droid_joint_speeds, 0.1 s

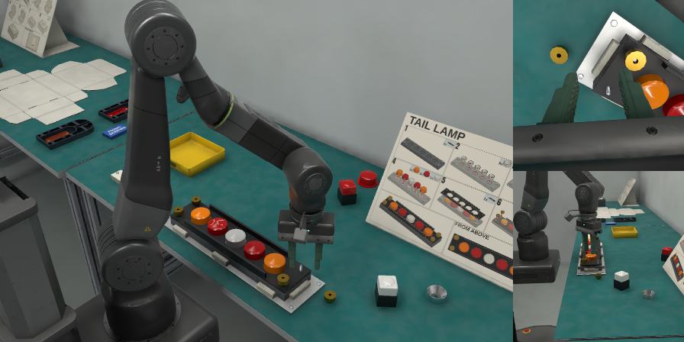R joints 28 21 110 0 48 116, 334 -223 110, 0 0 -100, -59 81 0, 40. Torso joints 410. Base. Camera -335 -735 902, 60 58 -55, 69 -73 -2

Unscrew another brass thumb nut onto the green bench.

[-0.19, -0.16, 0.35, -0.02, -0.19, 2.09, 0.63, 0.000, 0.000, 0.000, 0.00]
